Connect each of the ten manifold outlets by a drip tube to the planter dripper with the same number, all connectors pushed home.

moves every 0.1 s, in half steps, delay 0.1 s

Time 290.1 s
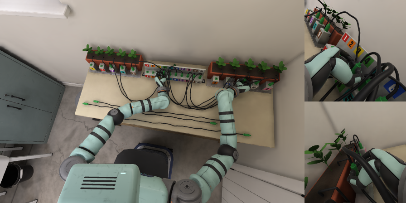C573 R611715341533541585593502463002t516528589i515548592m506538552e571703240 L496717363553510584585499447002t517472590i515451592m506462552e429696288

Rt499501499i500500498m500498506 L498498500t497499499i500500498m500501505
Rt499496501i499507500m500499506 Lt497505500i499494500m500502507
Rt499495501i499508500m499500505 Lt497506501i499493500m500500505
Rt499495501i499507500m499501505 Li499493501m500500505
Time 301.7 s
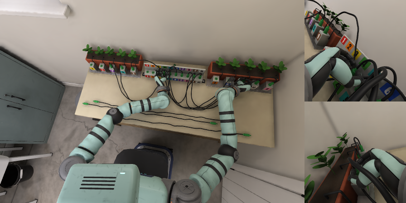C573 R611711342533540585593501463000t515530589i516543590m506538553e571702240 L496714362553510584585499447009t515477590i515445591m505464562e428695288

R503542506
R507544507
R504498502500500500500
hold
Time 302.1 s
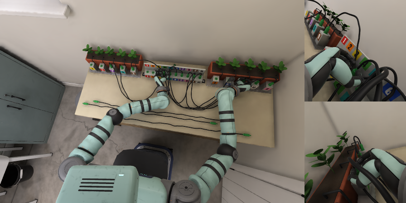C573 R611712342533542585593501464000t516531589i516544590m506538553e571702241 L496715362553510584585499447009t515477590i515445591m505464562e429695288

hold
Li500500501
L496494496
Lt500500501
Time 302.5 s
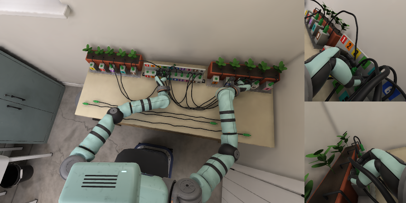C573 R612712342533541585593501464000t516531589i516543591m506538553e571702240 L497715363553510584585499447009t515477590i515445591m505464562e428695288

Rt501514493i503487492
R498496500500500502500t501509496i502493495m500500502
R496496500t500500499i500504499m500500504
R494494495t499493501i499511501m500498507
R493492491t499492502i498512501m500499507
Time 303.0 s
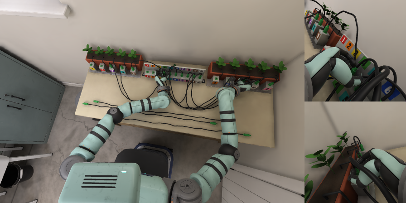C573 R612712342532541585593502463000t515531589i516545590m506538554e571702240 L497715363553510584585499447009t515477591i515445592m505464562e428695288

Rt499492502i499510501m500500506 Li499500500
R496494496t499496501i499504501 Li499500499
R496494498t500499500i500501500
Ri500499500 Lt500500499
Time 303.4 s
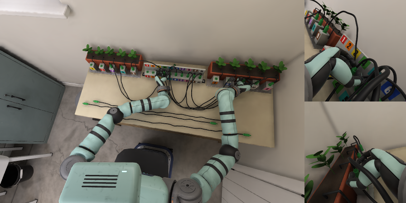C573 R611712341532541585593502464012t514522591i514557592m506537562e572702239 L497715363553510584585499447009t515476591i514445591m505464562e428695288

R498496496 Li500499500
R495496487 L493496489
R490496479 L486496479t500501500
R485494468 L479494470
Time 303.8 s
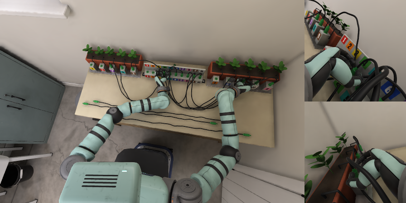C573 R610711339532541585593502464011t514523591i514556592m506537562e573702237 L496715361553511584585499447010t515476590i515444591m505464562e426695289

R484492462 L475494465500502500500
R489492473502492496500 L480494476500508500500
R493494485505484490500 L485494488500516498500
R495496487506474482500 L485492492500526496500e442500514
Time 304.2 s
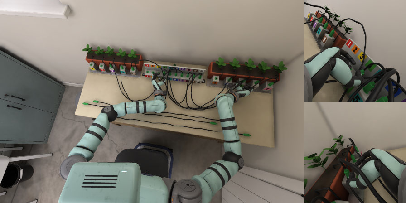C573 R608711334529539588595500469011t514523591i514556592m506537562e576704229 L492714356558511581581499442010t515477590i515444591m505464562e417696292

R495494485506466479500 L481490490502536498500e426496515
R492490483507460475500 L473486487502542500500e412494513
R488488481507458473500 L465482485502542500500e405488509
R486488483503456470500 L460480482504542502500e403482504
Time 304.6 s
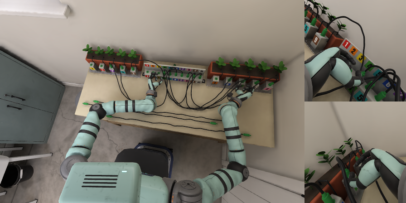C573 R606709331509531595598482497011t515523591i514556592m506537562e580704216 L488712353579510561561499421010t515477590i515444591m505464562e398694295

R484488482499456468500 L455476484506544505500e401472500
R480488482497458468500 L447476483505542509500
R479484484495460467500 L442474480505540511500
R476484482493460467500 L434470477507538515500
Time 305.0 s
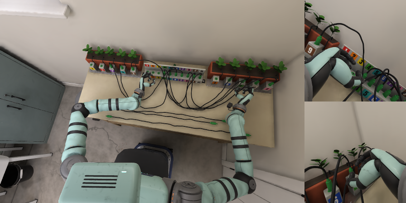C573 R602707327487534593587459527011t515523591i514556592m506537562e584699207 L478707348593513534534505406011t515477590i515444591m505464562e376687294

R474484479489462467500 L428468477508536517500
R474482479485462466500e522446480 L420468476508534519500
R472484479483464466500e522438484 L414470475508532521500
R470484475481466466500e519436488 L408470473510528525500
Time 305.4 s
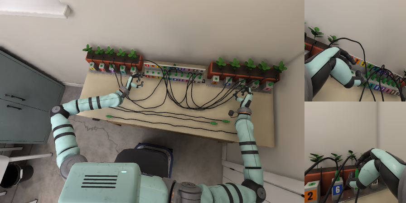C573 R596705323473547584566445551011t515523591i514556592m506537562e587692202 L463702343596524514511513401011t515477590i515444591m505464562e361677289

R471486473479468466500 L404472472511526529500
R471488471475468465500 L402474472511524531500
R471488469473470465500 L398476472511520533500
R471492467471472467500 L394482471510516537500
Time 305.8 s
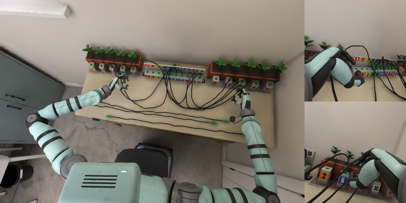C573 R590704317470568567536443574011t515523591i514556592m506537562e591677199 L443698336590544499489520403011t514477590i515444591m505464562e344664277

R472496463469474467500 L392488471510514541500
R474498461469476467500 L390494471512512543500
R476502457467476467500 L390500471511510547500
R480508454467480469500 L398510474509506549500
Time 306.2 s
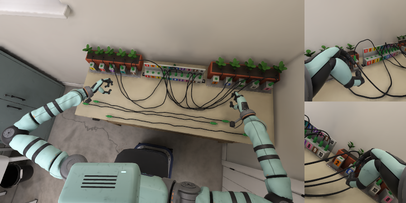C573 R583705307481589541503459591011t515523591i514556592m506537562e590653199 L416697329568573496472522407011t514477590i515444591m505464562e332649256

R485512452469486471500 L406516477509502551500
R488516455471490473500 L416524478509498551500
R492518457470494475500 L426528481507496551500
R496522459474498477500 L435534484507494549500
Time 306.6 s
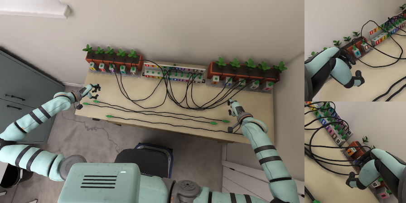C573 R582709297499598518489482598011t515523591i514556592m506537562e588645198 L396704324536593502465515408011t514477590i515444591m505464562e330643246

R498524462478502478500 L445538487505492549500
R498528464482508478500 L455542488505490549500
R499530466484512476500 L463546490505488551500
R501530470488518475500 L473546493505484549500
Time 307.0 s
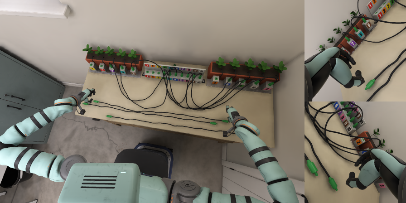C573 R582715289514599505491496600011t515523591i514556592m506537562e588643197 L385713321505600506467508406011t514477590i515444591m505464562e330643245

R502530478494524477500 L480542494508482545500
R502528484500526480500 L490536495506484537500
R499522490504526480500 L496528498505486531500
R499514494504522484500 L500520498504488522500
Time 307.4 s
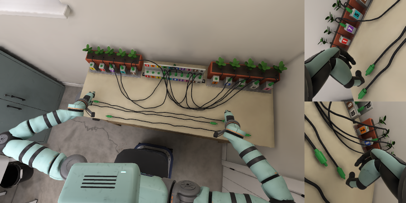C573 R583723285533594498511499599011t515523591i514556592m506537562e590650199 L381722321471595509479503402011t514477590i515444591m505464562e332649256

R498508496503516488500 L500512498503492514500
R498504496503508494500 L500504496501496508500
L500500496
hold
